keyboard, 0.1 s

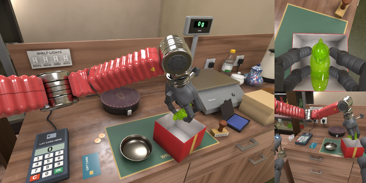R 204 132 -46, -58 17 80, 81 -2 59, 126, tips 18 -74 147, 18 74 147, -18 74 147, -18 -74 147. L 172 314 418, 34 91 26, 61 0 -79, 25, tips 18 20 146, 18 -21 146, -18 -21 146, -18 20 146. Camera 462, 2 50 87, 100 -4 0

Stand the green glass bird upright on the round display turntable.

L> a4 w5 x15
